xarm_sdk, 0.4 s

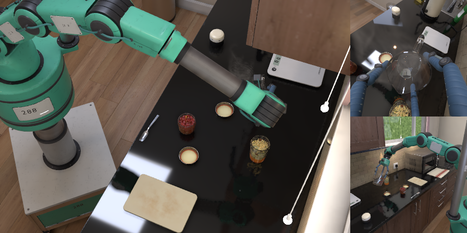R 550 767 161, -58 30 -76, -34 76 56, 108. Camera 1338 202 1430, -54 18 -82, 35 94 -3
arm.set_servo_cartesian([550.0, 766.8, 161.2, 143.4, -19.8, -141.9])
arm.set_gripper_position(717)

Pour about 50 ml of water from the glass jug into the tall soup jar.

arm.set_servo_cartesian([591.5, 782.6, 173.6, 142.7, -19.2, -149.6])
arm.set_gripper_position(654)
